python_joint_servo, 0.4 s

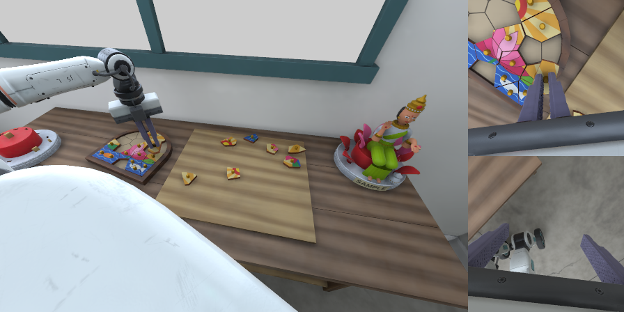R joints -2 106 14 126 -70 89 -117, 320 -366 184, 0 0 -100, -42 -91 0, 128. L joints 84 97 -86 103 -89 87 69, 333 535 81, 0 -1 -100, 89 -46 0, 10. Torso joints 325. Base. Head 36 47. Camera 134 46 494, 55 40 -73, 58 -81 0
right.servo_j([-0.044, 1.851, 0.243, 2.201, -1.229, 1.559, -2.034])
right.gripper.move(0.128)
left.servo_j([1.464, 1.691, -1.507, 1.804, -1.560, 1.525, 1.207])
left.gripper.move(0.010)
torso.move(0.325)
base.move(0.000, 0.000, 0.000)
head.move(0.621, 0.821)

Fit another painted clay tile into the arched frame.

right.servo_j([-0.044, 1.852, 0.244, 2.201, -1.228, 1.559, -2.035])
left.servo_j([1.514, 1.705, -1.554, 1.588, -1.559, 1.534, 1.291])
left.gripper.move(0.006)
head.move(0.619, 0.821)
